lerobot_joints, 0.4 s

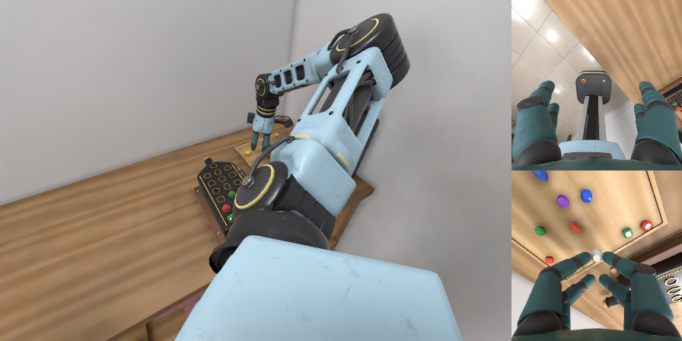R joints 44 126 -84 90 -54 54 37, 190 -675 88, 14 0 -99, -13 99 -1, 14, tips 18 -15 131, 19 15 131, -19 11 130, -19 -10 130. L joints 127 3 -99 68 -54 98 -26, 445 -37 347, 0 0 -100, 0 -100 0, 112, tips 19 66 131, 19 -66 131, -19 -66 131, -19 66 131. Torso joints 601. Base. Head -77 44. Camera 70 -82 564, 15 -70 -70, -98 -22 0
{"right_j1.pos": 44.5, "right_j2.pos": 126.0, "right_j3.pos": -84.2, "right_j4.pos": 90.3, "right_j5.pos": -54.2, "right_j6.pos": 53.9, "right_j7.pos": 36.5, "right_grip.pos": 13, "right_thumb_x.pos": 18.2, "right_thumb_y.pos": -15.3, "right_thumb_z.pos": 130.8, "right_index_x.pos": 18.6, "right_index_y.pos": 15.3, "right_index_z.pos": 131.1, "right_middle_x.pos": -18.6, "right_middle_y.pos": 11.0, "right_middle_z.pos": 129.7, "right_ring_x.pos": -18.6, "right_ring_y.pos": -10.2, "right_ring_z.pos": 129.6, "left_j1.pos": 126.7, "left_j2.pos": 3.2, "left_j3.pos": -99.2, "left_j4.pos": 67.7, "left_j5.pos": -53.5, "left_j6.pos": 98.1, "left_j7.pos": -25.9, "left_grip.pos": 100, "left_thumb_x.pos": 18.6, "left_thumb_y.pos": 66.1, "left_thumb_z.pos": 131.0, "left_index_x.pos": 18.6, "left_index_y.pos": -66.1, "left_index_z.pos": 131.0, "left_middle_x.pos": -18.6, "left_middle_y.pos": -66.1, "left_middle_z.pos": 131.0, "left_ring_x.pos": -18.6, "left_ring_y.pos": 66.1, "left_ring_z.pos": 131.0, "t1.pos": 600.7, "forward.pos": 0.0, "left.pos": 0.0, "turn_left.pos": 0.0, "pan.pos": -77.4, "tilt.pos": 44.4}

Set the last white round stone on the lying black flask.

{"right_j1.pos": 38.6, "right_j2.pos": 134.3, "right_j3.pos": -75.9, "right_j4.pos": 117.4, "right_j5.pos": -62.2, "right_j6.pos": 46.2, "right_j7.pos": 55.3, "right_grip.pos": 0, "right_thumb_x.pos": 18.2, "right_thumb_y.pos": -13.2, "right_thumb_z.pos": 130.2, "right_index_x.pos": 18.6, "right_index_y.pos": 11.5, "right_index_z.pos": 130.1, "right_middle_x.pos": -18.6, "right_middle_y.pos": 10.7, "right_middle_z.pos": 130.1, "right_ring_x.pos": -18.6, "right_ring_y.pos": -9.9, "right_ring_z.pos": 129.5, "left_j1.pos": 126.7, "left_j2.pos": 3.2, "left_j3.pos": -99.2, "left_j4.pos": 67.8, "left_j5.pos": -53.6, "left_j6.pos": 97.9, "left_j7.pos": -25.9, "left_grip.pos": 100, "left_thumb_x.pos": 18.6, "left_thumb_y.pos": 66.1, "left_thumb_z.pos": 131.0, "left_index_x.pos": 18.6, "left_index_y.pos": -66.1, "left_index_z.pos": 131.0, "left_middle_x.pos": -18.6, "left_middle_y.pos": -66.1, "left_middle_z.pos": 131.0, "left_ring_x.pos": -18.6, "left_ring_y.pos": 66.1, "left_ring_z.pos": 131.0, "t1.pos": 600.9, "forward.pos": 0.0, "left.pos": 0.0, "turn_left.pos": 0.0, "pan.pos": -77.3, "tilt.pos": 44.4}
